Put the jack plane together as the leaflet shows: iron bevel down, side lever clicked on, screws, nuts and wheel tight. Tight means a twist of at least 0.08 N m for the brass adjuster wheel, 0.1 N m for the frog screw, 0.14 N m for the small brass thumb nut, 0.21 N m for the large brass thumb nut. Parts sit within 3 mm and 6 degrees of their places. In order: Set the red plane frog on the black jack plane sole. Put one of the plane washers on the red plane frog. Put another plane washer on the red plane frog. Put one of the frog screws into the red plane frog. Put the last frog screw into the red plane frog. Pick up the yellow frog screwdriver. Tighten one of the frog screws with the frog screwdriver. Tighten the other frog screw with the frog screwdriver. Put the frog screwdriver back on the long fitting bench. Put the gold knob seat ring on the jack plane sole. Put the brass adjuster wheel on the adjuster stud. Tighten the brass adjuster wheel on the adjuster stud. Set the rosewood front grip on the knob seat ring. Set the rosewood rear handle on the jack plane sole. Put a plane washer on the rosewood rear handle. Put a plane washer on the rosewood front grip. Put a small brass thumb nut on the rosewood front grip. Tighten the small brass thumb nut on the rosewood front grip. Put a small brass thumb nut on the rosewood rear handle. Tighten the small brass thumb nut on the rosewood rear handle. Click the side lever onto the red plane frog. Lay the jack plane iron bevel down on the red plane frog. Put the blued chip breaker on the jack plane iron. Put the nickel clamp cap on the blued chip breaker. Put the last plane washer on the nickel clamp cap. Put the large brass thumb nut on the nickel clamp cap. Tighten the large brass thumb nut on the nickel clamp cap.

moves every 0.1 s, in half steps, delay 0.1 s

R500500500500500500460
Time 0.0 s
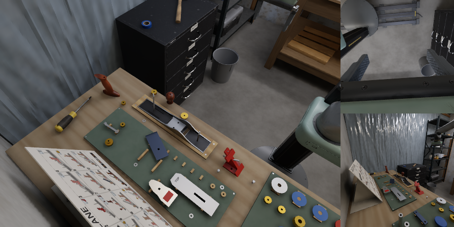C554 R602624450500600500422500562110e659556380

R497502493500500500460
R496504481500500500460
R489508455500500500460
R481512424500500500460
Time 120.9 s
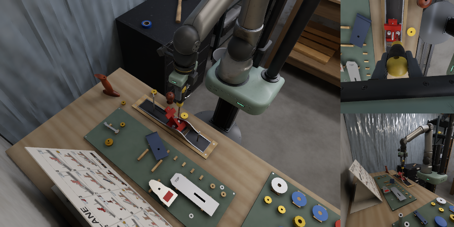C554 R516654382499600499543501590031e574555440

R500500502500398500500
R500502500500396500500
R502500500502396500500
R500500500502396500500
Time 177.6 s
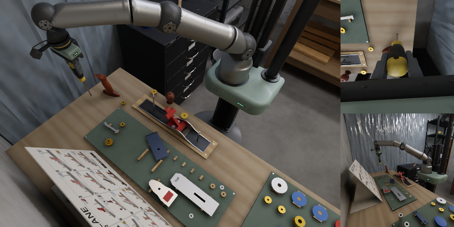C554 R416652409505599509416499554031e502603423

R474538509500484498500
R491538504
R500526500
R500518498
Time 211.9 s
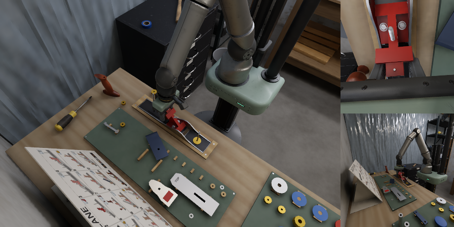C554 R502693387500600500438500422036e542565429

R508522510
R502540502
R497534495
R492508490
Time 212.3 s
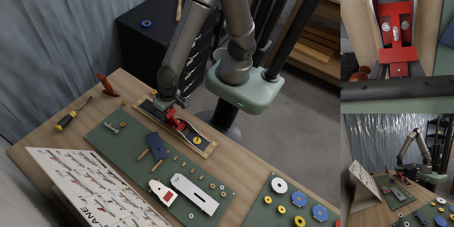C554 R503696388499600499437499422036e541566429

R492478490
R498460498
R503466505
R510492512
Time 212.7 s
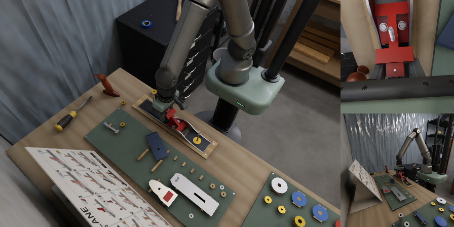C554 R502693387499600500438500422036e542565429

R508524510
R503542503
R498534498
R492506490
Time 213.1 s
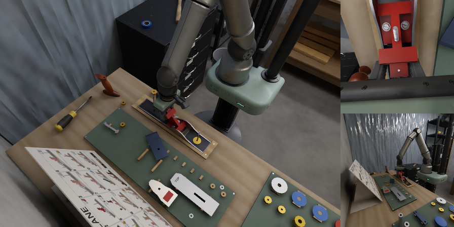C554 R503696388499600500437499422036e541566429

R492478490
R497460497
R503466505
R510492510
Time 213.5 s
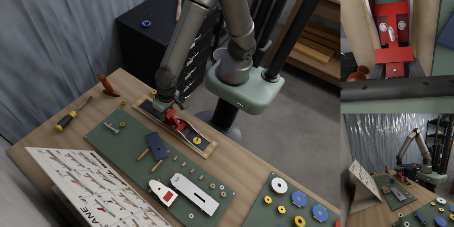C554 R502693387499600500437500422036e542565429

R508524510
R502542502
R497534495
R492510490
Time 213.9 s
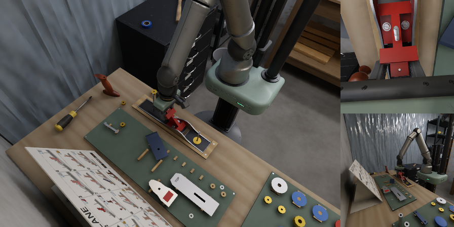C554 R503696388499600499437499422036e541566429

R492478490
R497458495
R500468498
hold
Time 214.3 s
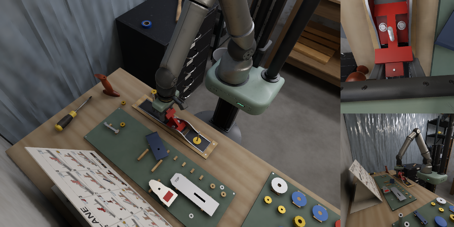C554 R502693387499600500437499422036e542565429

R498498500
hold
R498500500498500498500
R500504500494500490500
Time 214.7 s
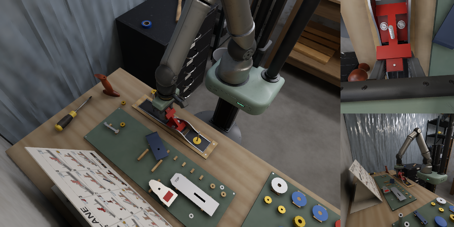C554 R502692387500600500437500422036e543564430

R502508500487500483500
R506512499480500477500
R508512502477500473500
R506508501479500475500
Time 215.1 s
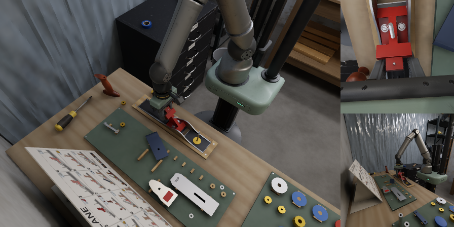C554 R503693387511599491437500422036e537567434

R504506501482500480500
R502504500490500488500
R500502500497500495500
hold
